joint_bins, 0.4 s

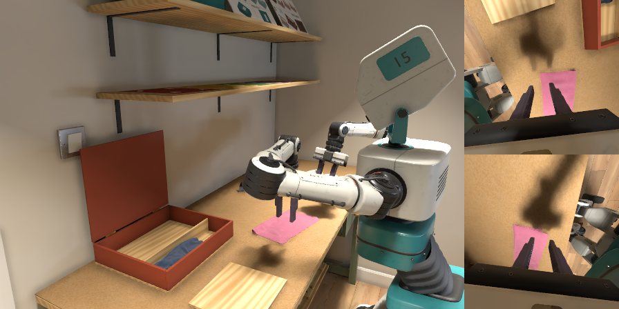R joints 102 60 -87 128 106 -76 -23, 363 -138 114, 9 35 -93, -99 -3 -10, 39. L joints 114 55 -97 129 106 -82 -14, 350 164 112, 8 -14 -99, 100 3 7, 41. Torso joints 254. Base. Camera -179 1092 596, 62 -75 -25, -77 -63 -1

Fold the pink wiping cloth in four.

128 118 124 128 121 125 140 77 127 124 125 121 127 126 158 82 128 128 128 128
